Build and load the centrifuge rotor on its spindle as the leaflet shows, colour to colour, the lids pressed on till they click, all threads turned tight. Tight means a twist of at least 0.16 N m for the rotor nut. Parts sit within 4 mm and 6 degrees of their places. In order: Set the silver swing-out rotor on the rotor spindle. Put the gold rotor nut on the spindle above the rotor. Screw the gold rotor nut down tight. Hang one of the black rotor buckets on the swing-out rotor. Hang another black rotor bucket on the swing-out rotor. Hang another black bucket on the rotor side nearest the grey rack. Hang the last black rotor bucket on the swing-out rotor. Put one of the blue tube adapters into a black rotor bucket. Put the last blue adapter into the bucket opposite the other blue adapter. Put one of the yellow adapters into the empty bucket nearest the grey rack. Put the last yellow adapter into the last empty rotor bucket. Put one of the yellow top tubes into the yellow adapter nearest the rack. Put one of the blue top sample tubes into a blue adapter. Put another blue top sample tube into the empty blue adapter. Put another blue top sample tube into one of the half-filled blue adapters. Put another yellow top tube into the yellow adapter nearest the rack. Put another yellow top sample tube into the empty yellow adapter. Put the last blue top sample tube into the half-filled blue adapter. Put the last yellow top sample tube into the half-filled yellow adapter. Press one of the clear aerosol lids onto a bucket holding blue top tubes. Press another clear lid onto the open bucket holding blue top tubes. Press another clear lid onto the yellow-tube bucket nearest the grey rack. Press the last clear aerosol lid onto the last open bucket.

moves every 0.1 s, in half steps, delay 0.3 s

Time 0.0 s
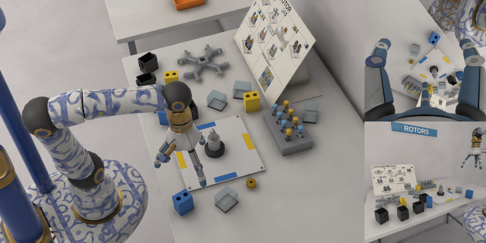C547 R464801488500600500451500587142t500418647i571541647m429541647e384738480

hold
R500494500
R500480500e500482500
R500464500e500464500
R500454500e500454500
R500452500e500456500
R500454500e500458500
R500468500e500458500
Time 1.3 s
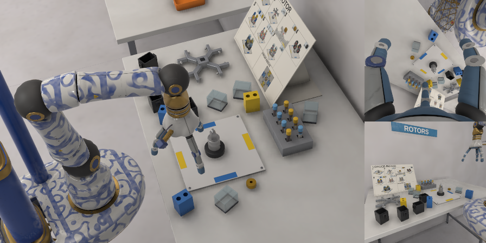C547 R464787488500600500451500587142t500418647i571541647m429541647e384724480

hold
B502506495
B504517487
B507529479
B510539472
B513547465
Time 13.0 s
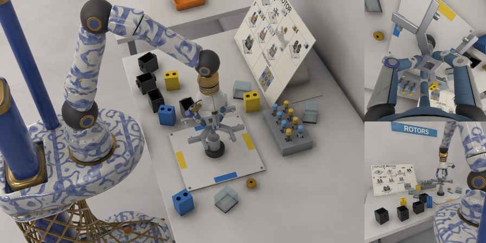C547 R482828548499600501475499597031t500484643i525512646m476511646e411727561

hold
R500498500
R500500500
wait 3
R499498499
R499504499503500500500
R499508499t500512494i464488479m535488479
R499508499503500500500
R499508499503498500500
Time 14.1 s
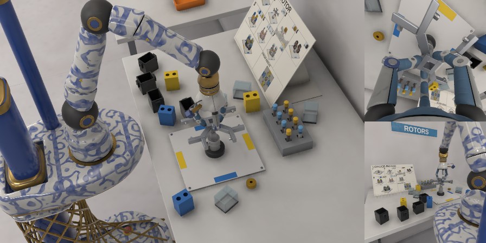C547 R482829548499600501475499597031t500484643i525512646m476511646e412728561

R499508499503498500500
R499508499503500500500
R499508501
R499508501
R500508500
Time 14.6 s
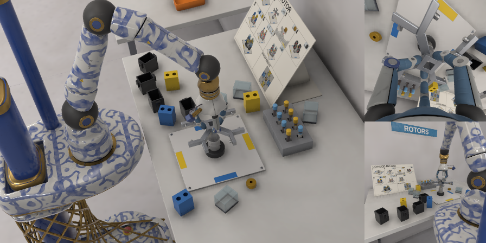C547 R482832547499600503474496596031t500484643i525512646m476511646e414728561

R500508500
R500508500
R499508499
R499508499
R500508500
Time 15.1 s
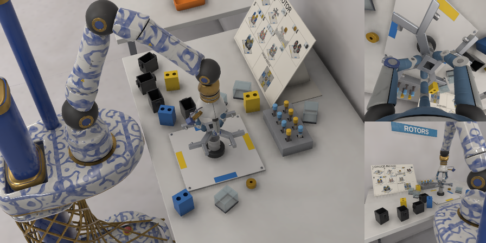C547 R482835548499600504474496597031t500484643i525512646m476511646e415729561

R500510500
R500510500t500511495m536489479
R500508500
R500508500
R499508501
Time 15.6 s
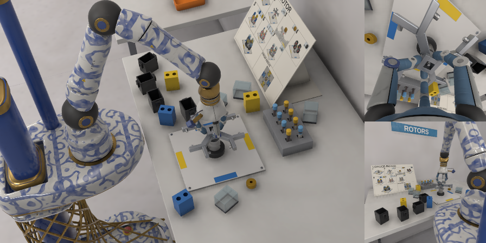C547 R482838547499600504474496597031t500484643i525512646m476511646e417730562

R499508501
R499504499
hold
R500498500
hold
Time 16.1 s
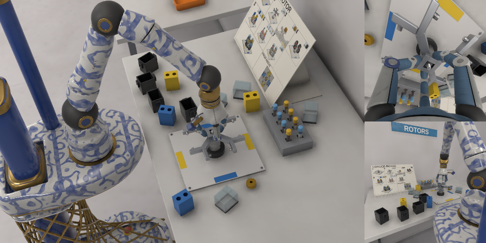C547 R482841547499600504474496597031t500483644i525511646m476511646e418731562

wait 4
R500500500t500505498i481493492m519493492
R500500500500498500500t500501500i499500500m501500500
R500500500500500500500t500499500i501500500m499500500
Rt500498500i501501500m499501500
Rt500498500i501501500m499501500
R500500500500498500500t500497500i501501500m499501500
Rt500487501i506506500m494506500
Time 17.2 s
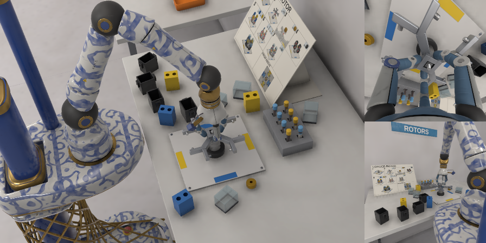C547 R482841547499600504474496596034t500482644i527512646m474511646e418731562

R500500500500500500500t500486502i507507500m493507500
Rt500488502i505505500m495506500
Rt500493501i501502500
Ri498500500
hold
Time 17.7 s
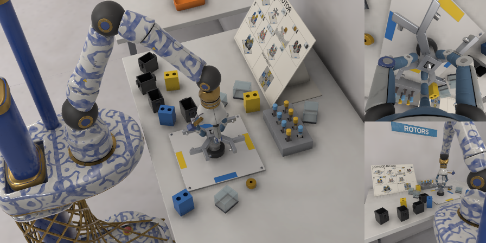C547 R482841547499600504474496596050t500471645i532517646m469516647e418731562

R500496500t500502500i498499500m503499500
R500476500t500504500i496498500m505498500
R500456497i496498500
R502452496t500504500i496498500m504498500
R506462492500502500500t500500501i499500500m501499500
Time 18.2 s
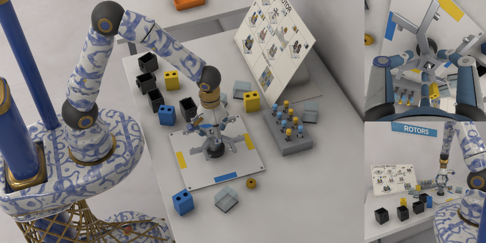C547 R482840547499600504474496596056t500465646i532518647m468518647e417730562

R523484472499504501500t500507498i491495497m509495497
R540506449499504501500t500501500i498499500m502499500
R556528428497506500500t500506498i492496498m508496498
R566540413497506500500t500512496i486492494m514492494
R570550409497506500500t500498501i502501501m498501501
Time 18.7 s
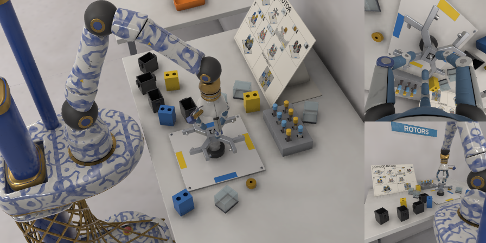C547 R484831545499600503475497597046t500469646i527516646m473515646e416729560

R569556410497508497500e586564474
R560566421496508496500
R550570436
R532562458497502497500
R515548481
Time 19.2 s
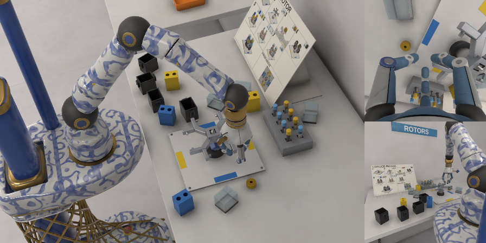C547 R501842523498600502481498598035t500473646i521512645m479512645e437742555

R503526494
hold
R500500500
hold
hold
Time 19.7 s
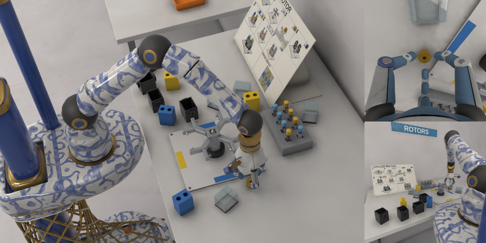C547 R508856513499600500483500599043t500470646i526515646m474515646e448754550

hold
R501508499500502500500t500505500i496497500m504498500
R501518499t500510500i492495500
R501522499t500505500i496498500m504498500
R499520499t500505500i496498500m504498500
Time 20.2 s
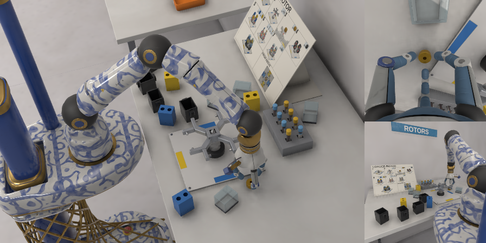C547 R508857513500600500483500599043t500470646i526515646m474515646e448753550

R497512500t500501500i499500500m504498500
Rt500501500m504497500
Rt500503498i495497498m504498498
R500500500t500507497i491495496m508495496
Rt500510496i488493494m510494494
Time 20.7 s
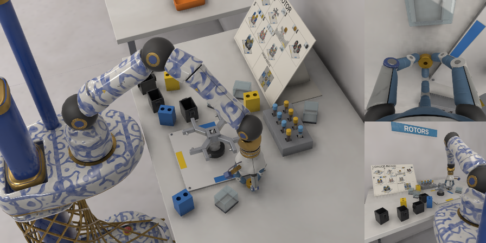C547 R508861513500600500484500599030t500478647i520512647m480512647e449756549

Rt500507497i491495496m507496496
Rm507496497
Rt500506498i492495497
hold
hold
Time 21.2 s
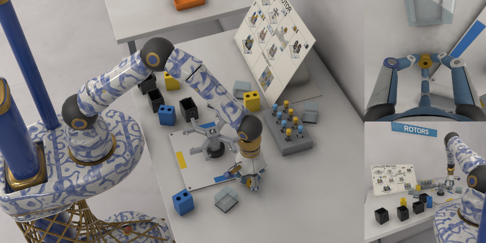C547 R508861513500600500484500599027t500479646i518511646m481511646e449756549

R500478500
R500452500
R499428501
R496416507500496500500t500507497i492494496m509496496e470466512
R482418525500484500500t500508497i491493495m510495496e458456520
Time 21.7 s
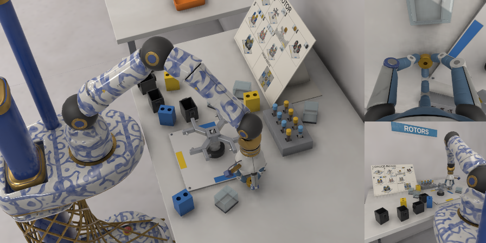C547 R508858513500600500484500599027t500479646i518511646m481511646e449755549

R465426547500472500500t500509496i489492494m511494495e446446524
R447440569501458501500t500510496m512494495
R437452585500448503500
R432464594500442503500m511494495
R432470594500442503500
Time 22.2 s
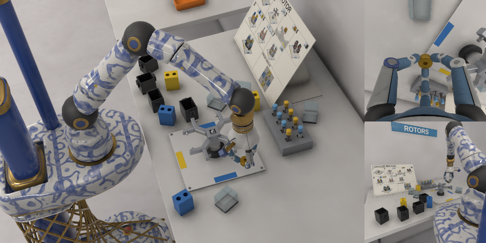C547 R503838520501600500470500595026t500479646i518510646m481511646e438743553

R435478589501446501500
R444484578501452501500
R459498555500464503500
R476510533500478503500
R491510514
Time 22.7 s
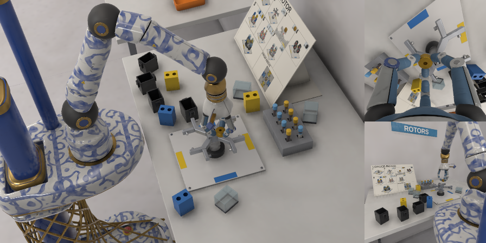C547 R486830543501600500427501569026t500479646i518510646m481511646e417729557

hold
hold
hold
hold
R499502501
R499506501499500499500
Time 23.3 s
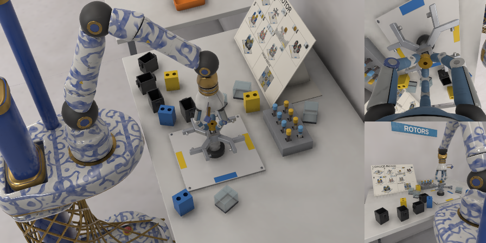C547 R481831549499600500419500558026t500479646i518510646m481511646e412727557

R499508501
R500508500
R500510500
R499510499
R500508500
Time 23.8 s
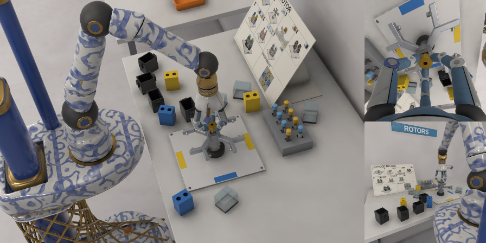C547 R481833550500600499419500558026t500479646i518510646m482511646e412727558

R500498500
R500498500
hold
hold
hold
hold
